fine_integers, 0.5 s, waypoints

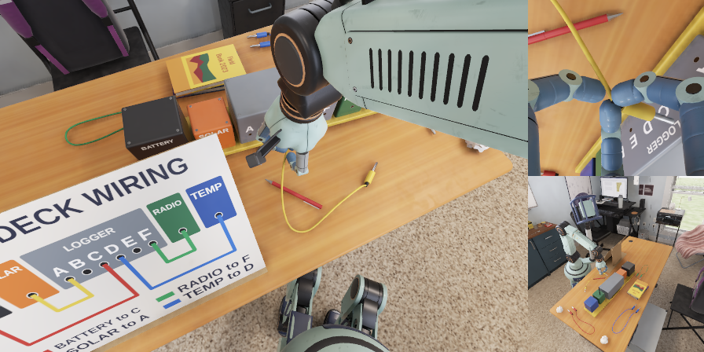R 320 256 106, 10 7 -99, 82 56 12, 7, tips 0 -18 133, 8 0 130, -9 0 130. Base. Head 17 66. Camera 79 227 524, 38 12 -92, 30 -96 0
32025,25581,10630,14316,27300,1675,748,0,-1822,13257,842,23,13044,-858,-35,12952,0,0,0,3001,11569

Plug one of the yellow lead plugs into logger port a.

30103,29264,5914,14144,27260,1955,0,0,-1750,13257,-449,-82,12143,177,-57,12396,0,1,0,3007,11571
